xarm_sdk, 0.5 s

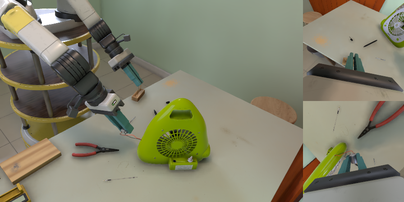R 880 -170 84, 34 41 -85, -91 -10 -41, 23. L 703 60 77, 67 22 -71, 31 -95 0, 6. Camera 1284 -521 603, -52 60 -60, 72 69 6
right.set_servo_cartesian([879.9, -170.1, 83.8, -154.3, 19.6, -74.8])
right.set_gripper_position(179)
left.set_servo_cartesian([702.8, 59.9, 76.9, -179.9, -45.0, 18.2])
left.set_gripper_position(45)

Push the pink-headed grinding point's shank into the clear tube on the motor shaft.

right.set_servo_cartesian([879.8, -170.1, 84.1, -154.3, 19.6, -74.8])
right.set_gripper_position(0)
left.set_servo_cartesian([748.5, 17.7, 108.9, -203.0, -44.6, 31.5])
left.set_gripper_position(0)
